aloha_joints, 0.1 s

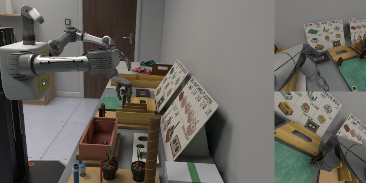R joints 92 40 -77 108 -121 91 -79, 574 -19 84, 3 1 -100, 98 -21 2, 16, tips 15 28 135, 16 74 135, 7 46 79, -11 43 71. L joints 56 103 -60 108 -57 37 -165, 548 339 184, -4 -50 -87, -100 7 0, 104, tips 9 10 133, 25 -112 135, 7 -113 135, -11 -113 131. Torso joints 571. Base. Camera 536 -1301 539, 8 95 -30, 100 -7 5
[0.974, 1.789, -1.050, 1.889, -1.000, 0.648, -2.878, 1.00, 0.009, 0.010, 0.133, 0.025, -0.112, 0.135, 0.007, -0.113, 0.135, -0.011, -0.113, 0.131, 1.601, 0.696, -1.351, 1.893, -2.117, 1.584, -1.382, 0.15, 0.015, 0.028, 0.135, 0.016, 0.074, 0.135, 0.007, 0.046, 0.079, -0.011, 0.043, 0.071, 0.571, 0.000, 0.000, 0.000]

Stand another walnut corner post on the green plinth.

[0.973, 1.789, -1.050, 1.890, -0.999, 0.647, -2.878, 1.00, 0.009, 0.010, 0.133, 0.025, -0.112, 0.135, 0.007, -0.113, 0.135, -0.011, -0.113, 0.131, 1.613, 0.701, -1.343, 1.896, -2.103, 1.591, -1.386, 0.15, 0.015, 0.028, 0.135, 0.016, 0.074, 0.135, 0.007, 0.047, 0.080, -0.011, 0.044, 0.070, 0.571, 0.000, 0.000, 0.000]
